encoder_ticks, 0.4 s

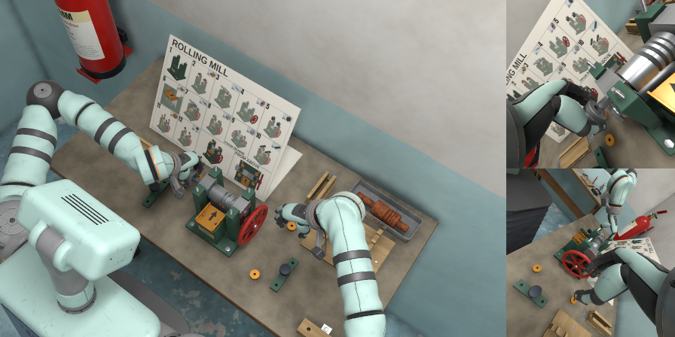R joints 80 79 -54 105 150 -86 -23, 467 -206 203, 0 1 -100, 0 100 1, 36, tips 13 15 104, 18 64 105, 4 63 105. L joints 97 59 -80 129 87 -100 127, 467 100 125, 0 1 -100, -100 0 0, 33, tips 13 -16 104, 18 -62 105, 3 -63 105. Torso joints 200. Base. Camera 16 -444 1335, 40 31 -86, 60 -80 -1
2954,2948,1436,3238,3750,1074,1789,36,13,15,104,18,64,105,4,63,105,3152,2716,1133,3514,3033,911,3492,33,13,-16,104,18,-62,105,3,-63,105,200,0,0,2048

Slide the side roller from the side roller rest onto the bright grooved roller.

2954,2949,1437,3238,3750,1075,1789,36,13,14,104,18,64,105,4,63,105,3167,2689,1125,3502,3047,892,3511,19,15,-48,93,17,-40,99,4,-50,102,200,0,0,2048
